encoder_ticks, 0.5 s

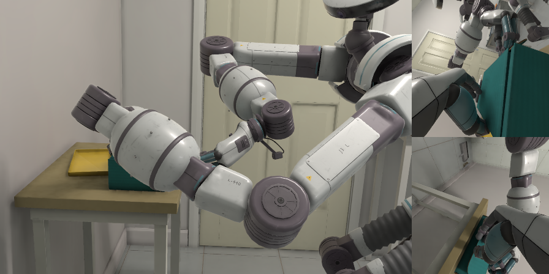R joints 129 12 -110 131 14 -94 27, 611 136 44, 86 -34 -38, 31 94 -14, 16, tips 21 39 153, 30 75 154, 6 76 153. L joints 88 36 -32 84 117 -87 -106, 793 132 90, 31 -64 -71, 67 67 -31, 71, tips 21 -12 153, 29 -104 154, 6 -103 154. Torso joints 275. Base. Camera 531 1334 431, 4 -97 -25, -100 -5 3
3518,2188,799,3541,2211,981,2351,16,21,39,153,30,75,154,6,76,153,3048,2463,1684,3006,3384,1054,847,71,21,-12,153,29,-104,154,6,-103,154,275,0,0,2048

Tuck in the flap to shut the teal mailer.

3517,2191,801,3535,2215,987,2350,23,21,39,153,28,75,154,8,89,159,3041,2465,1686,3012,3383,1062,851,56,25,-15,153,31,-104,155,6,-104,154,275,0,0,2048
